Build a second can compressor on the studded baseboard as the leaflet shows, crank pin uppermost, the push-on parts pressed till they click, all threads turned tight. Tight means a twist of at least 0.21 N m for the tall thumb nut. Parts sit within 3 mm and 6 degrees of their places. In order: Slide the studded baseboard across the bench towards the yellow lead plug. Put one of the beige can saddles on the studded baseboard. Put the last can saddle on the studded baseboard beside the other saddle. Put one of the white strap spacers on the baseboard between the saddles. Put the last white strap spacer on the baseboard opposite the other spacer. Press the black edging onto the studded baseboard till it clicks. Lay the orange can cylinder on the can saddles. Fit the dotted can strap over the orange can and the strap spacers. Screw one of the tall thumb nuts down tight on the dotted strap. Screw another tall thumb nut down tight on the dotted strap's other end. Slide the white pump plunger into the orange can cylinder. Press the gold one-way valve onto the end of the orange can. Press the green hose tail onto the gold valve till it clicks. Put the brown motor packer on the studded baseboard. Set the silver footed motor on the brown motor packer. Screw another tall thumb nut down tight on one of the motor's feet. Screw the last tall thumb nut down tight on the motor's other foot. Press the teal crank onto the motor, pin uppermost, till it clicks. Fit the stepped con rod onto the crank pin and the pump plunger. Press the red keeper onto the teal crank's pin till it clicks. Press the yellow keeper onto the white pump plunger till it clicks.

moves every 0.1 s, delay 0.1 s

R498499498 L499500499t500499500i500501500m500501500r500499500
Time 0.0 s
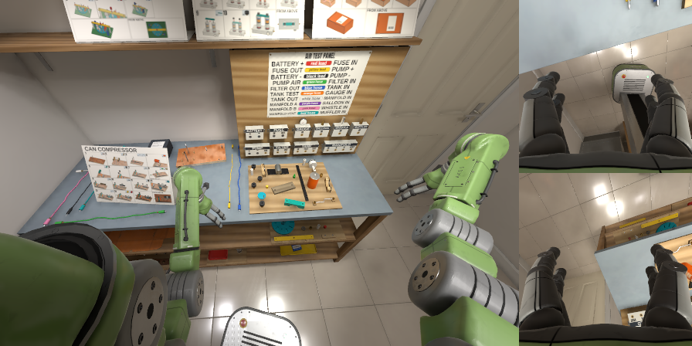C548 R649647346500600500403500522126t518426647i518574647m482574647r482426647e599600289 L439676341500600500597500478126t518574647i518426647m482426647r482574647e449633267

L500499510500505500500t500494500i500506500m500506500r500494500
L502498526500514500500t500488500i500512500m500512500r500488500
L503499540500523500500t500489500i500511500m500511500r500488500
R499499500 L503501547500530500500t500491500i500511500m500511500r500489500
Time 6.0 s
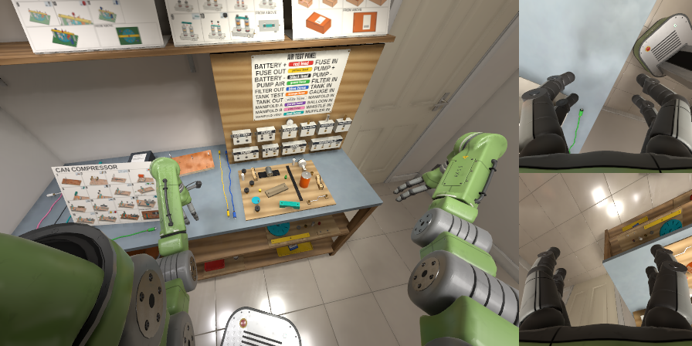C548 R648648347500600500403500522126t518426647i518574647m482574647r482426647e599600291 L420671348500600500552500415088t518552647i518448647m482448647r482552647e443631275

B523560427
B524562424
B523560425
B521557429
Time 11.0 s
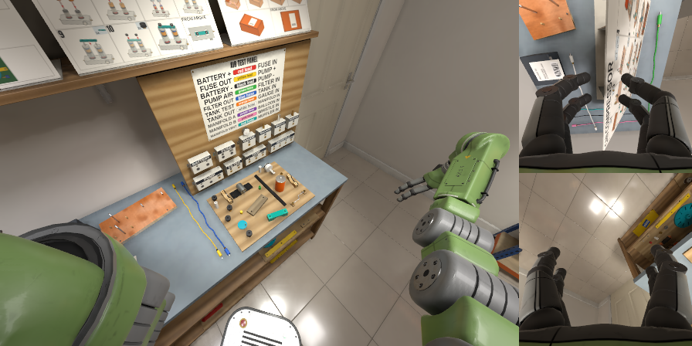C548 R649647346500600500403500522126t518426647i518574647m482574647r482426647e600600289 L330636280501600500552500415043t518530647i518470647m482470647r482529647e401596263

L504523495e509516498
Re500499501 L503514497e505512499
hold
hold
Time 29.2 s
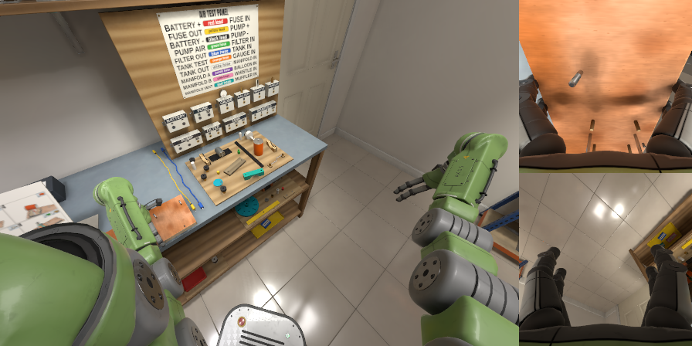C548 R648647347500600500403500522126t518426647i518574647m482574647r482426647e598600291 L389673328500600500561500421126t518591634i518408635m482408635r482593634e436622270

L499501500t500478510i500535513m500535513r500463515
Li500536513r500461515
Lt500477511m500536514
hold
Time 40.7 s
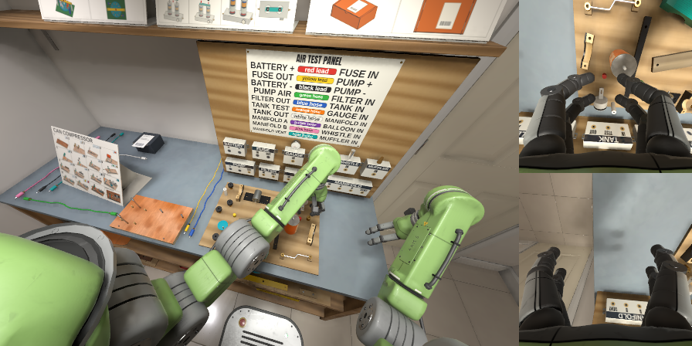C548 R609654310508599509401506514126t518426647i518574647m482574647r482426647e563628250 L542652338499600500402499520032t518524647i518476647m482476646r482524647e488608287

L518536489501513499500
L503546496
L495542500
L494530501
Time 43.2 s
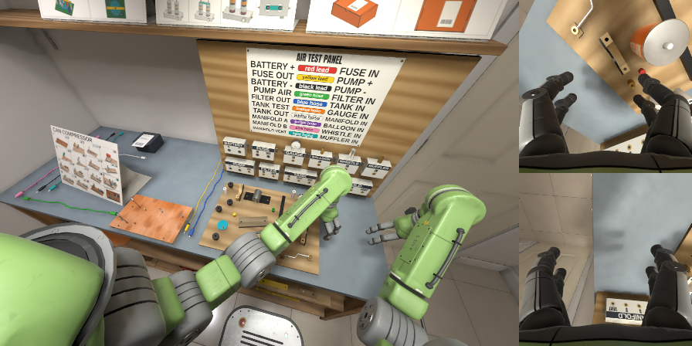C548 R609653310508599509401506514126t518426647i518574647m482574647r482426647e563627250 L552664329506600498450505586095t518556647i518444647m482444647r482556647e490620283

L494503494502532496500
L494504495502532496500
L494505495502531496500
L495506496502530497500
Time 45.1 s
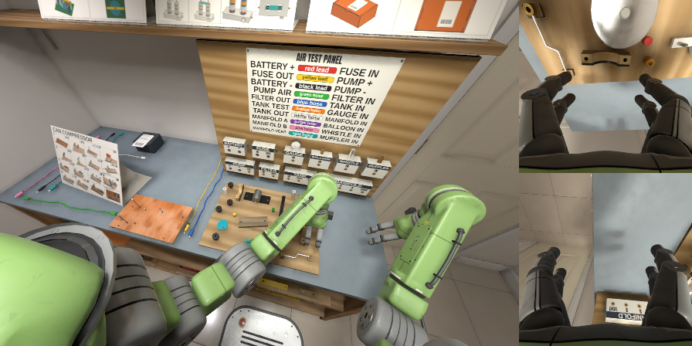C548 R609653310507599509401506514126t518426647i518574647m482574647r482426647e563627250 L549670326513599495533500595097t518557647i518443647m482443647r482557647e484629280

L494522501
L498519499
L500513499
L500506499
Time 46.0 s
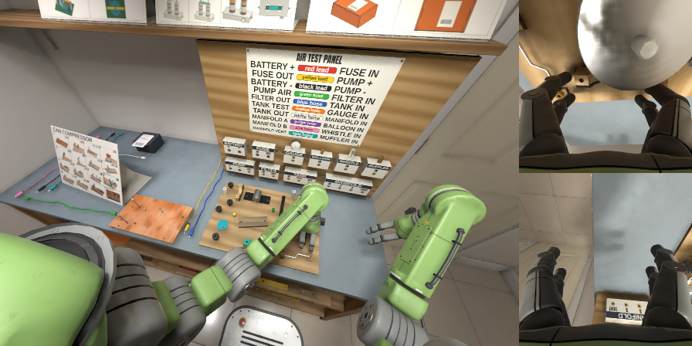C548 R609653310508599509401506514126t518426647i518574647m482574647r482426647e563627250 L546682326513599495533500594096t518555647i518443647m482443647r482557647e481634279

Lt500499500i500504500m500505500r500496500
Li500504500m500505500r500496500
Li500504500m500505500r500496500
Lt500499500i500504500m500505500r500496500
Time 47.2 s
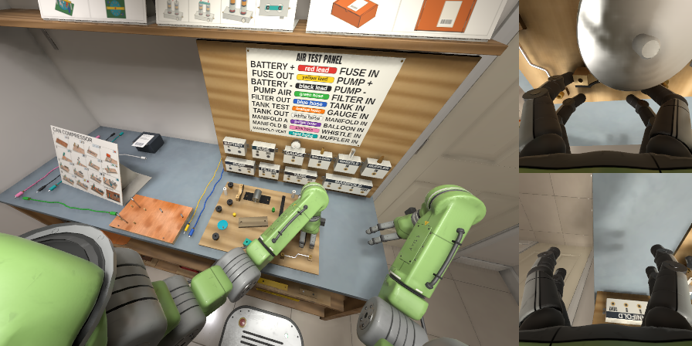C548 R609653310507599509401506514126t518426647i518574647m482574647r482426647e563627250 L546682326513599495533500594086t518551647i518449647m482461647r482542647e481634279

Lm500505500r500495500
Lm500505500r500495500
Lm500505500r500495500
Lm500505500r500495500
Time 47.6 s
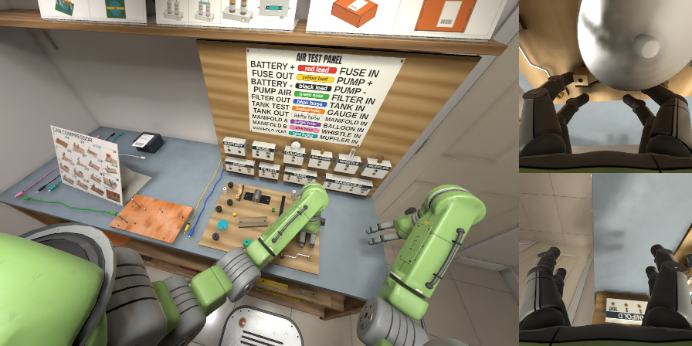C548 R609653310507599509401506514126t518426647i518574647m482574647r482426647e563627250 L546682326513599495533500594086t518551647i518449647m482467647r482536647e481634279

Lm500505500r500495500
Lm500505500r500495500
Lm500505500r500494500
Lm500505500r500494500
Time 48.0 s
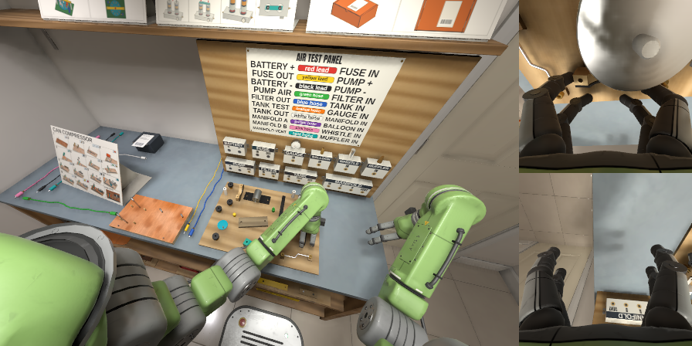C548 R609653310507599509401506514126t518426647i518574647m482574647r482426647e563627250 L546682326513599495533500594086t518551647i518449647m482473647r482530647e481634279

Lm500505500r500494500
Lm500505500r500494500
Lm500505500r500494500
Lm500505500r500494500
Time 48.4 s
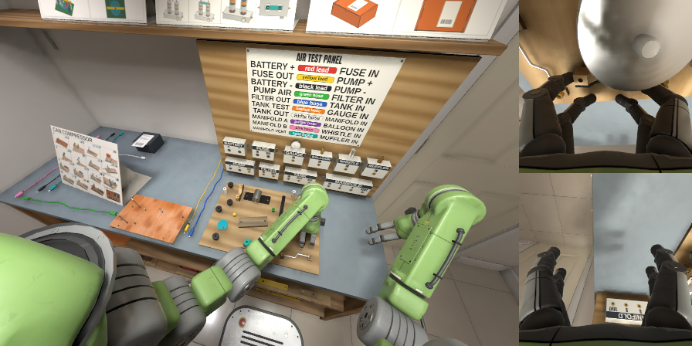C548 R609653310507599509401506514126t518426647i518574647m482574647r482426647e563627250 L546682326513599495533500594086t518551647i518449647m482479647r482523647e481634279

Lm500505500r500494500
Lm500505500r500494500
Lm500505500r500494500
Lm500505500r500494500
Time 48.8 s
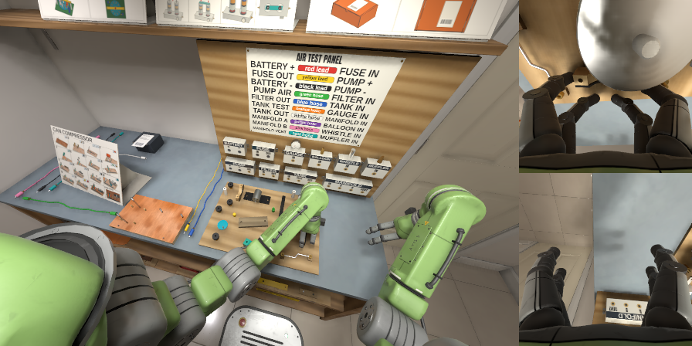C548 R609653310507599509401506514126t518426647i518574647m482574647r482426647e563627250 L546682326513599495533500594086t518551647i518449647m482484647r482516647e481634279

Lm500505500r500494500
Lm500505500r500494500
Lm500505500r500494500
Lm500505500r500495500
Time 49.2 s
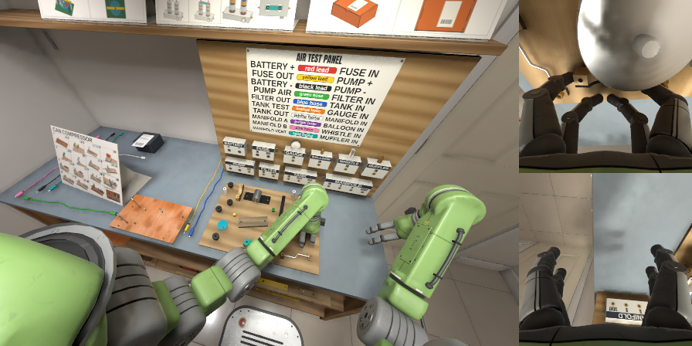C548 R609653310507599509401506514126t518426647i518574647m482574647r482426647e563627250 L546682326513599495533500594086t518551647i518449647m482490647r482509647e481634279

Lt500494500i500504500m500503499r500496498
Lt500489500i500512500m500509496r500490495
Lt500498500i500499500m500503500r500498500
Lt500496500i500507500m500507497r500493497
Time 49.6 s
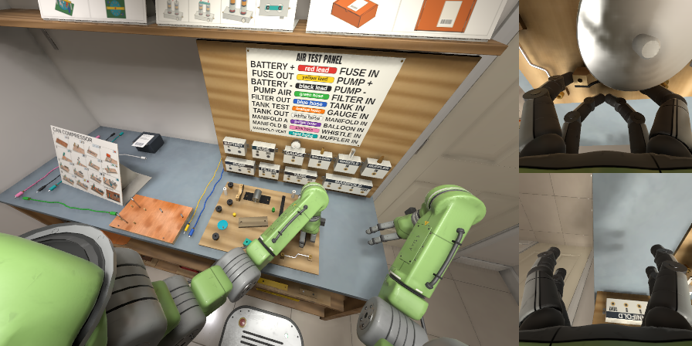C548 R609653310507599509401506514126t518426647i518574647m482574647r482426647e563627250 L546682326513599495533500594082t518548647i518450647m482493647r482506647e481634279

Lt500491500i500515500m500513494r500486494
Lt500487499i500521499m500518490r500481490
Lm500517491r500482491
Lt500487499m500518491r500482491
Li500520499
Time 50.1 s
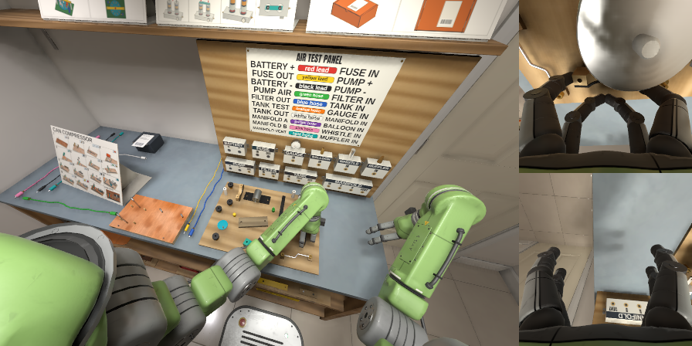C548 R609653310507599509401506514126t518426647i518574647m482574647r482426647e563627250 L546682326513599495533500594081t518547647i518450647m482494646r482505647e481634279

hold
L499496499
L499483499
L499467499
L499452500
L497445501500499500500
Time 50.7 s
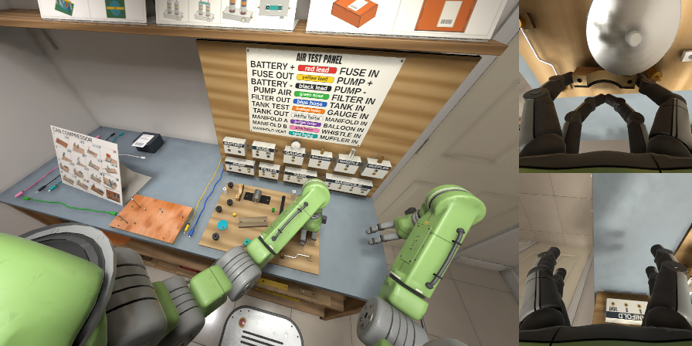C548 R609653310507599509401506514126t518426647i518574647m482574647r482426647e563627250 L546675326513599495533500594081t518547647i518450647m482494646r482505647e482631279

L491448510500494500500
L484458522499488501500
L474472535499481501500e495474518
Re500500500 L466483544499476501500e491479518
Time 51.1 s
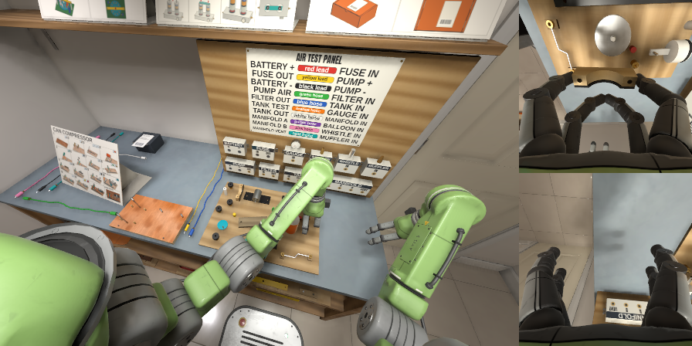C548 R609653310507599509401506514126t518426647i518574647m482574647r482426647e563627250 L543655331513599497525500597080t518547647i518450647m482494646r482505647e483621283

L461488547499474501500
L458490546500474501500
L455491543500474501500
L453492540500474501500
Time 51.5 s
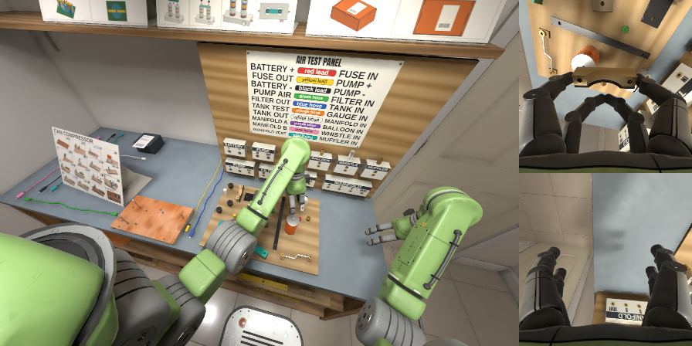C548 R609655310507599509401506514126t518426647i518574647m482574647r482426647e563629250 L528651350513599499489502599080t518547647i518450647m482494646r482505647e478615291

L451493536500474501500
L449493535501474501500
L447494532501474501500
L446494530500474501500
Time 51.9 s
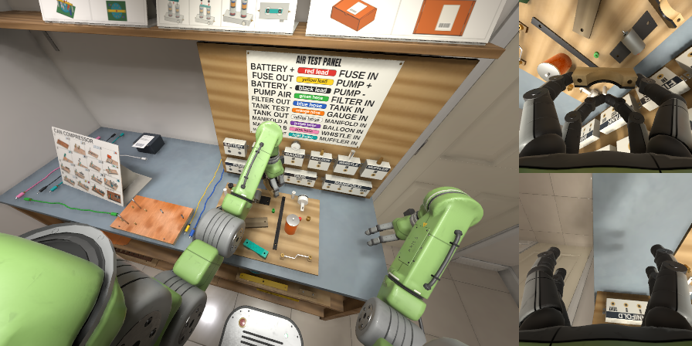C548 R610655310507599509401506514126t518426647i518574647m482574647r482426647e563629250 L508648366511599503452502588080t518547647i518450647m482494646r482505647e471612298

L444494528500474501500
L443495525500475501500e481498516
L442496521501475501500e480500514
L441496518501475501500e479497511
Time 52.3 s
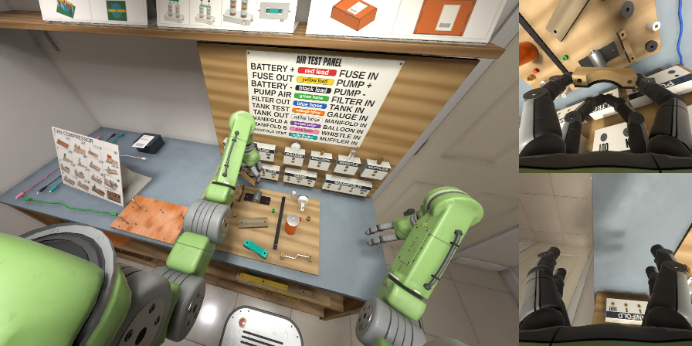C548 R610655310508599509401506514126t518426647i518574647m482574647r482426647e563629250 L485646379508599506423502564080t518547647i518450647m482494646r482505647e463609304

L440496515500475501500
L439497512500475501500
L438498509501475501500
L439498506501476501500
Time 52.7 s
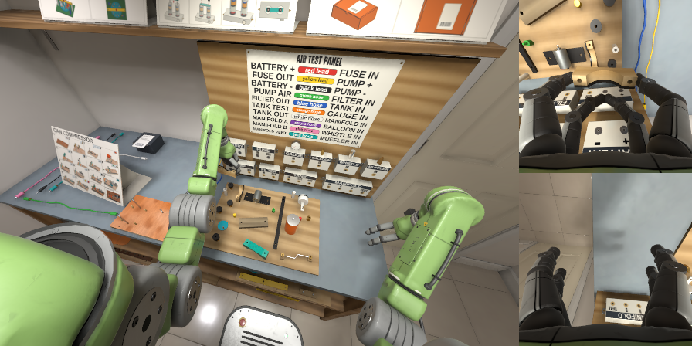C548 R610654310508599509401506514126t518426647i518574647m482574647r482426647e563628250 L459644386505600508405502532080t518547647i518450647m482494646r482505647e453606307

L439498503500476501500
L438498501500476501500
L438498498501476501500
L438499494501476501500
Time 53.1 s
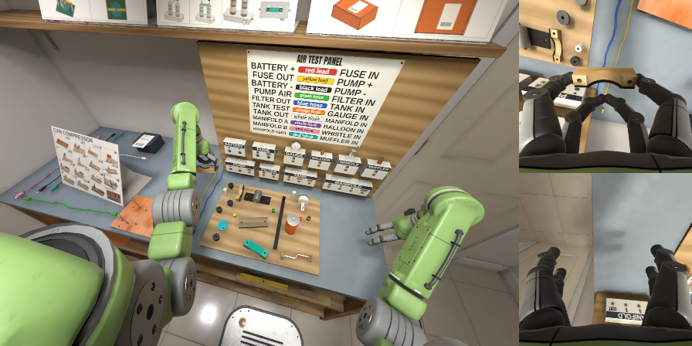C548 R610654310508599509401506514126t518426647i518574647m482574647r482426647e563628250 L433644388501600509400501497080t518547647i518450647m482494646r482505647e443604309

L439500490501476501500
L439500488500476501500
L441500486501477501500e475500499
L441500484501477501500e475500497
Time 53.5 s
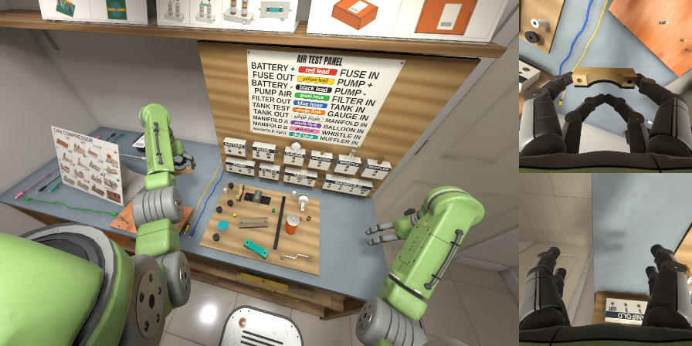C548 R610654310508599509401506514126t518426647i518574647m482574647r482426647e563628250 L407644385497600509407501462080t518547647i518450647m482494646r482505647e432602308

L442501480501477501500e476500495
L442500477501477501500e476497494
L444502473500477501500e477499492
L445502471500477502500
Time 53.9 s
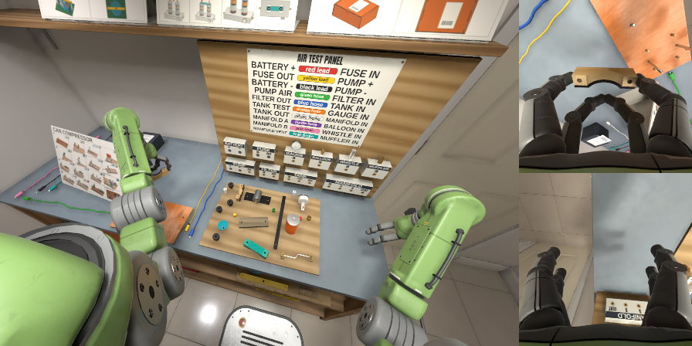C548 R610654309508599509401506514126t518426647i518574647m482574647r482426647e564628250 L382644377494599509425501433080t518547647i518450647m482494646r482505647e422601306

L447503470501477502500
L448503468501478502500
L450504465501478501500
L453508464501479501500
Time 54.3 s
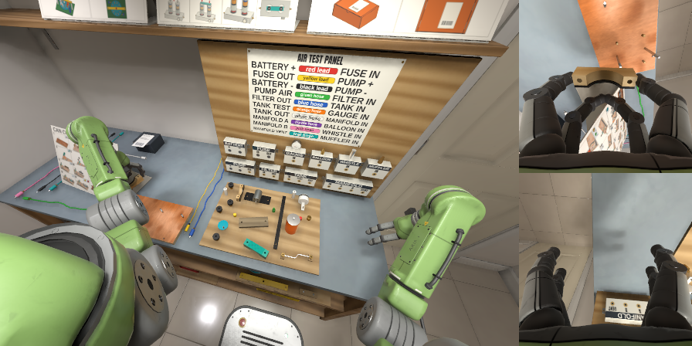C548 R610654310508599509401506514126t518426647i518574647m482574647r482426647e564628250 L359646365490599506451501413080t518547647i518450647m482494646r482505647e412601302

L465521472500484502500
L479535482500490502500
L491544491500495501500
L499546497
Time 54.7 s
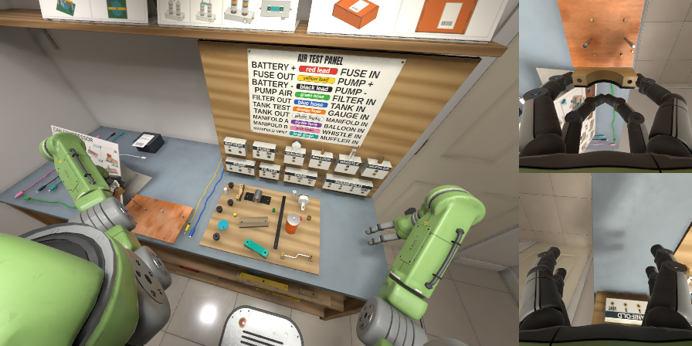C548 R610653310508599509401506514126t518426647i518574647m482574647r482426647e564628250 L343655354488599504474501403080t518547647i518450647m482494646r482505647e406603298

L502539500
L502527500
L502514499
hold
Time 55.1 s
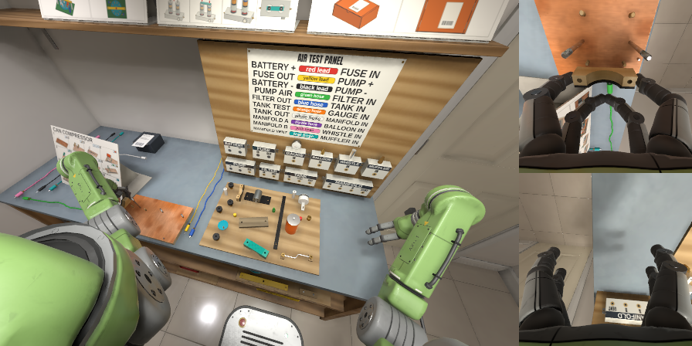C548 R610654310508599509401506514126t518426647i518574647m482574647r482426647e564628250 L342671353487599503475500403080t518547647i518450647m482494646r482505647e405610296

hold
hold
hold
hold
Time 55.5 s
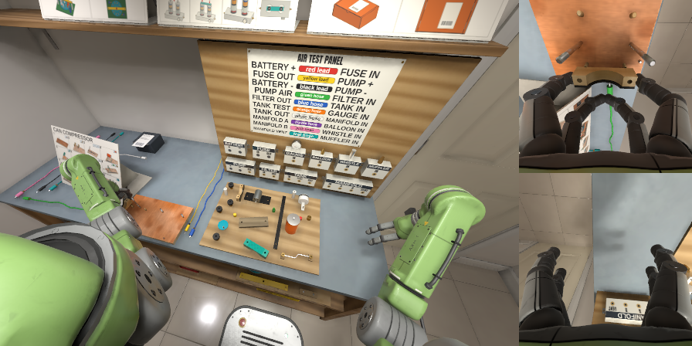C548 R610654310508599509401506514126t518426647i518574647m482574647r482426647e564628250 L342672353487599504475500403080t518547647i518450647m482494646r482505647e406611296

L502499499
hold
L502499499
hold
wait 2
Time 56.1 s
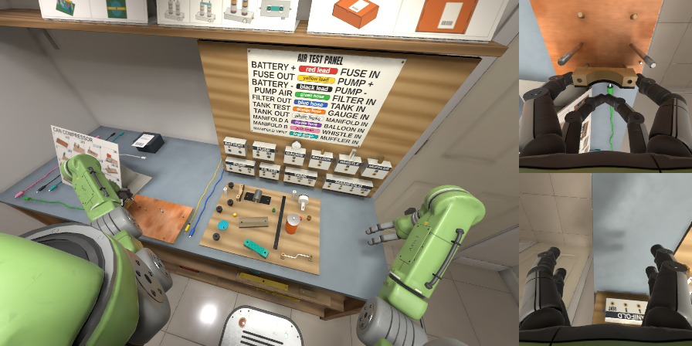C548 R610654310508599509401506514126t518426647i518574647m482574647r482426647e564628250 L343673353487599504475500403080t518547647i518450647m482494646r482505647e406611296

hold
L501501498
L501504498500500501500
L500505497
L500504498
L501503498
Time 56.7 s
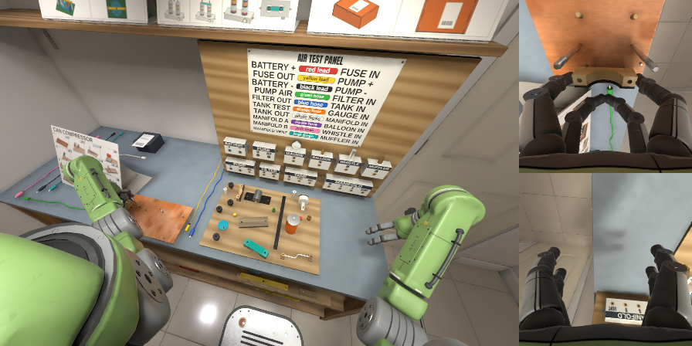C548 R610654310508599509401506514126t518426647i518574647m482574647r482426647e564628250 L343674353486599504475500403080t518547647i518450647m482494646r482505647e407612296

L501504499
L501504499
L501504499
L501504499
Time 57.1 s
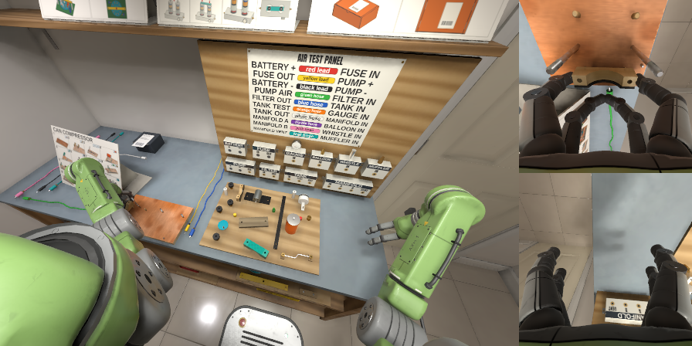C548 R610654310508599509401506514126t518426647i518574647m482574647r482426647e564628250 L343676353486599504475500403080t518547647i518450647m482494646r482505647e407613296

L501504499
L500503499
L500504499
L501504498
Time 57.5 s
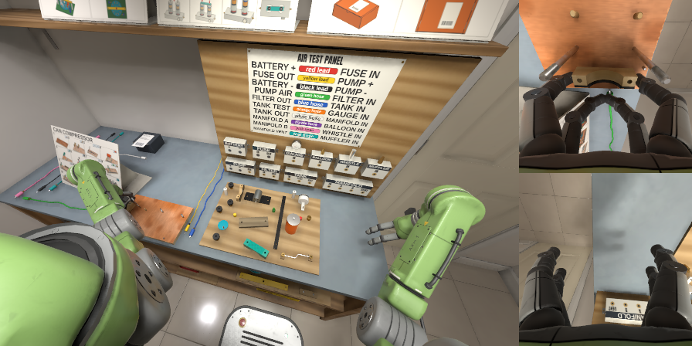C548 R610654310508599509401506514126t518426647i518574647m482574647r482426647e564628250 L343679353486599504475500403080t518547647i518450647m482494646r482505647e406613296

L501503498
L501501499
hold
hold
Lt500510499i500493500
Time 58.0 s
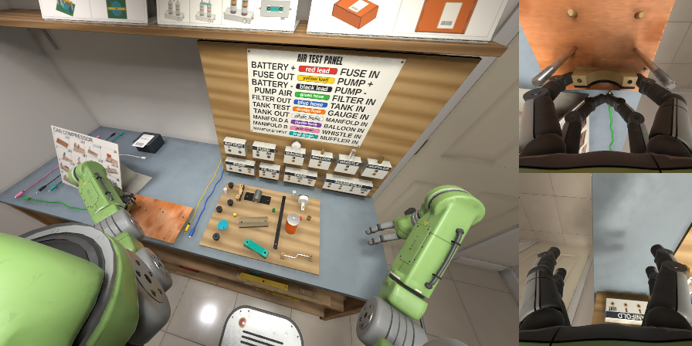C548 R610654310508599509401506514126t518426647i518574647m482574647r482426647e564628250 L343680353486599504475500403080t518547647i518450647m482494646r482505647e406614296

Lt500511499
Lt500511499
Lt500506499i500494499
Lt500502501i500497500
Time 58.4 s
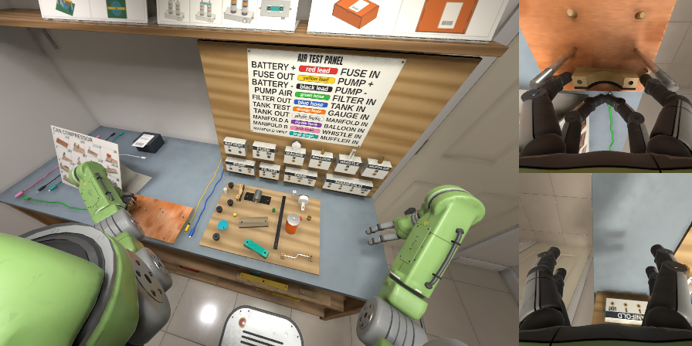C548 R610654310508599509401506514126t518426647i518574647m482574647r482426647e564628250 L343681352486599504475500403098t518558646i518444647m482494646r482505647e406614296

Li500499500
Lt500501501
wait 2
L501493499
L501486499
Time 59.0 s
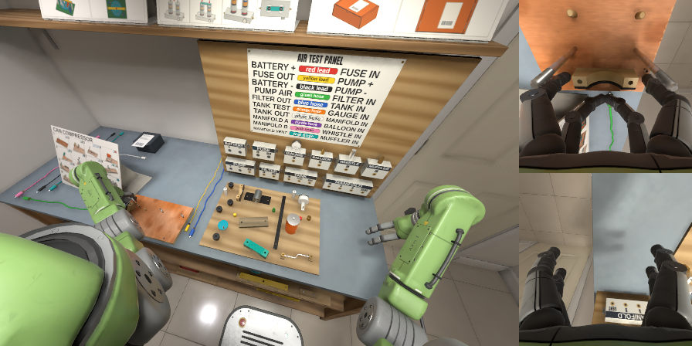C548 R610654310508599509401506514126t518426647i518574647m482574647r482426647e564628250 L343680353486599504475500403102t518560647i518442647m482494646r482505647e406614296

L501481499
L501476499
L505464499500501500500
L508455500500502500500
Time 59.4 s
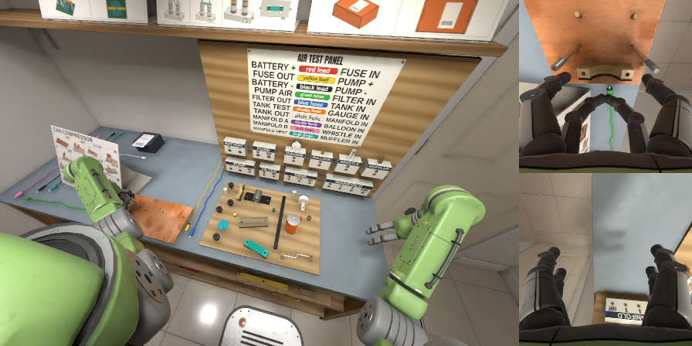C548 R610654310508599509401506514126t518426647i518574647m482574647r482426647e564628250 L343673353486599504475500403102t518560647i518442647m482494646r482505647e407612296

L507466500
hold
hold
hold
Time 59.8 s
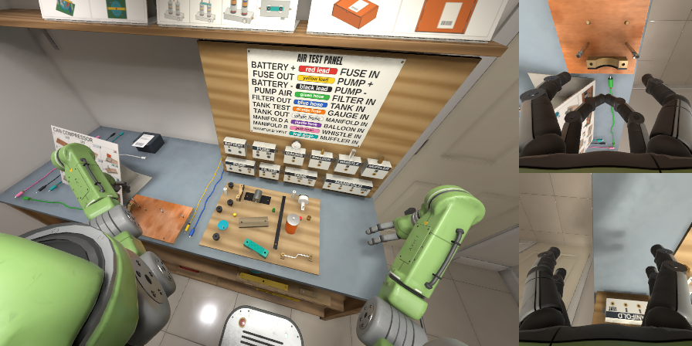C548 R610654310508599509401506514126t518426647i518574647m482574647r482426647e563628250 L345661353486599504473500404102t518560647i518442647m482494646r482505647e408608296

L501499499
hold
L514494502500504500500t500486500i500505500m500484500r500517500e506504501
L535487507499509499500t500481500i500511500m500483500r500518500e518506501
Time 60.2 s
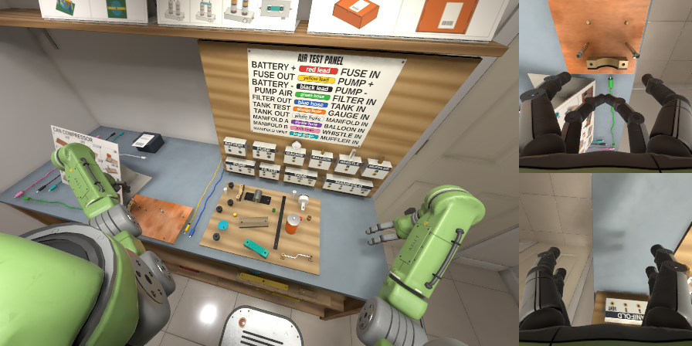C548 R610654310508599509401506514126t518426647i518574647m482574647r482426647e564628250 L345661353486599504473500404102t518560647i518442647m482494646r482505647e408608296

L553483511497514499500t500482500i500512500
L560486513497516499500t500488500i500512500
L562492513497518499500t500488500i500512500r500503500
L561495513497519498500t500488500i500512500
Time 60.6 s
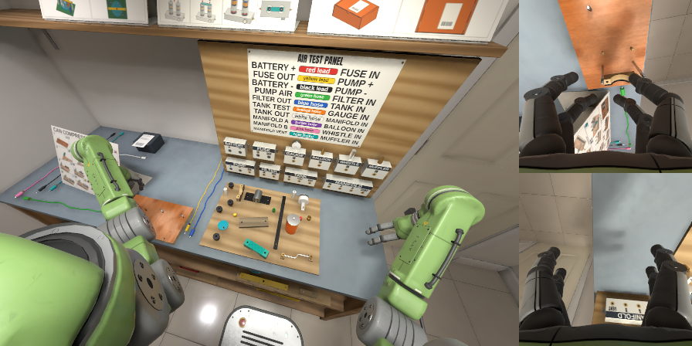C548 R610654310508599509401506514126t518426647i518574647m482574647r482426647e564628250 L364656358487599504457498410069t518539647i518454647m482478646r482522647e418610295

L560496513497520498500t500488500i500512500m500501500r500499500
L561497513497521498500t500494500i500512500m500501500
L561498514497522497500t500494500i500512500
L561499514497523497500t500497499i500502499m500503499r500497499
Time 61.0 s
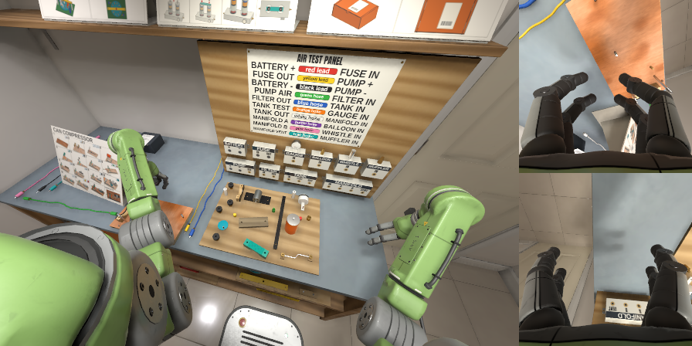C548 R610654310508599509401506514126t518426647i518574647m482574647r482426647e564628250 L389654363490599503433495426041t518526647i518469647m482478646r482522647e430612295

L561501513497523498500t500493498i500505498m500509498r500491497
L561502513497523498500t500499500i500504500m500499500r500501500e522502506
L561502513498522497500t500498500i500506500m500502500r500497500e521502508
L561503514498522497500t500502501i500503501m500495501r500505501e521501509
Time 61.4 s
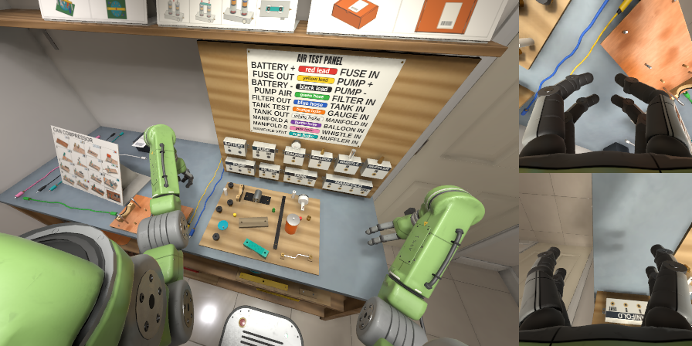C548 R610654310508599509401506514126t518426647i518574647m482574647r482426647e563628250 L414655370493600502412494452028t518520646i518476646m482483645r482517645e439612296

L560505513499522498500r500503501e521500510
Re500499501 L560506513499521498500e521501511
L560508513499520497500
L559509513499519497500
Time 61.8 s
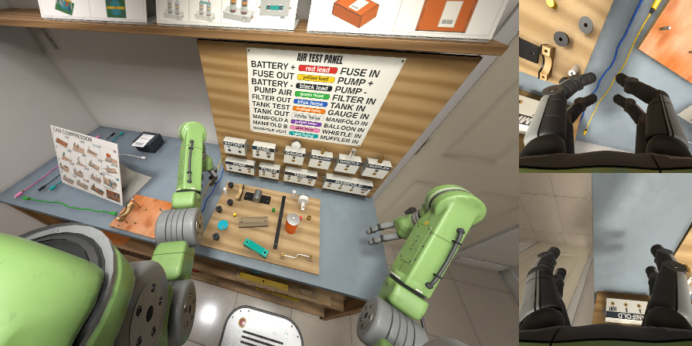C548 R610653310508599509401506514126t518426647i518574647m482574647r482426647e563627250 L440657376496600501402496482027t518522647i518479646m482479646r482521647e448612300

L557514512499517498500
L555518512500515498500
L545522510501513498500
L529525506501510498500
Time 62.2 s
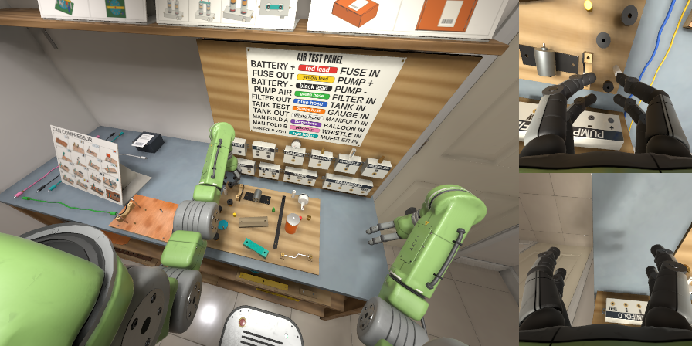C548 R610653310508599509401506514126t518426647i518574647m482574647r482426647e563627250 L465662381499600499400499508027t518522647i518479646m482478646r482521647e457612306

L514522502
L504511500501502499500
hold
L499499499
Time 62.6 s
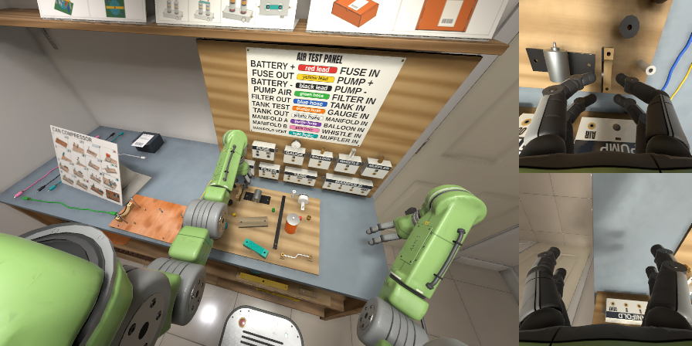C548 R610653309508599509401506514126t518426647i518574647m482574647r482426647e563627250 L473671383500600500402500517027t518522647i518479646m482478646r482521647e460615307

hold
hold
hold
L498499499
hold
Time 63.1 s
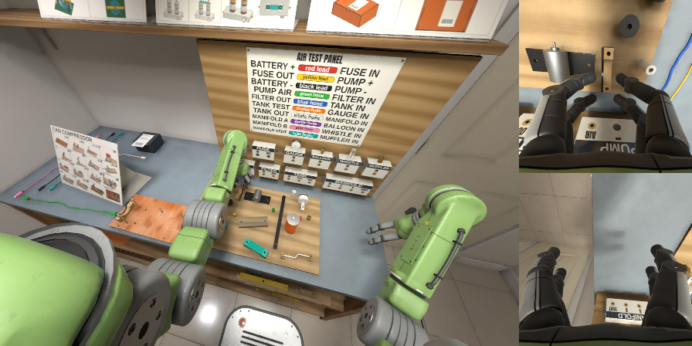C548 R610653310508599509401506514126t518426647i518574647m482574647r482426647e563627250 L473671383500600500402500518027t518522647i518479646m482478646r482521647e460615307

L498499499
hold
hold
L499508492
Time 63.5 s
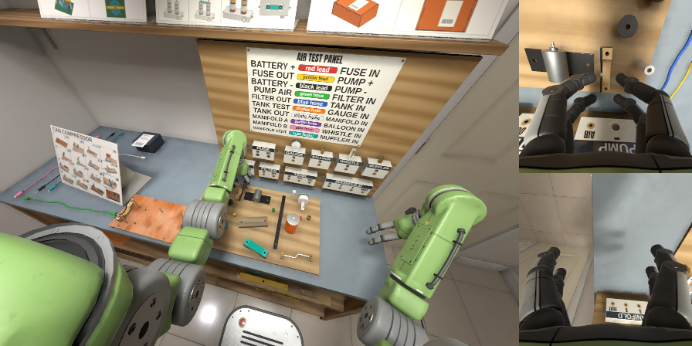C548 R610653310508599509401506514126t518426647i518574647m482574647r482426647e563627250 L473671384500600500402500517027t518522647i518479646m482478646r482521647e460615307

L498517486500501500500
L498522488
L499522494
L499520498
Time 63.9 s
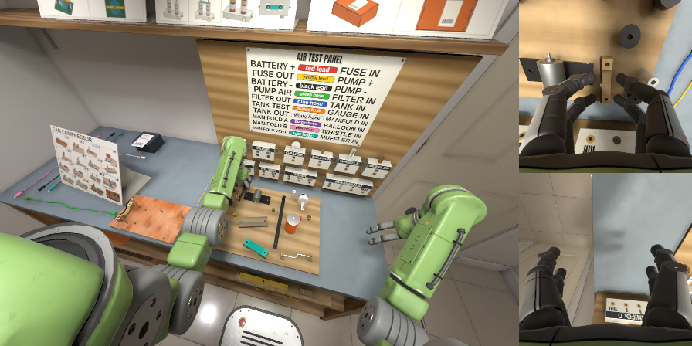C548 R610653310508599509401506514126t518426647i518574647m482574647r482426647e563627250 L472677380500600500402500518027t518522647i518479646m482478646r482521647e460619304

L499515499
L499507500
L500501499
hold
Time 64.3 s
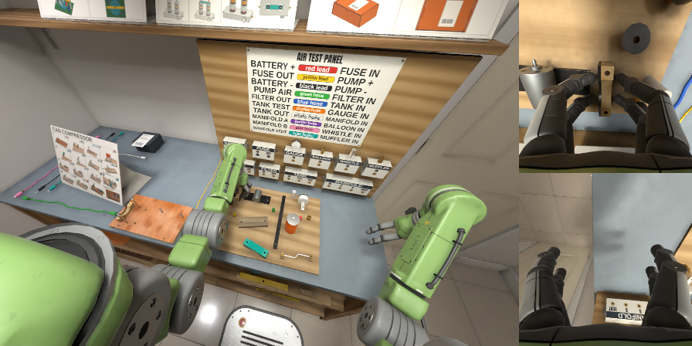C548 R610653310508599509401506514126t518426647i518574647m482574647r482426647e563627250 L472683380500600500402500518027t518522647i518479646m482478646r482521647e459621303

hold
Lt500497500i500502500m500502500r500497500
Lt500495500i500505500m500504500r500495500
Lt500495500r500495500
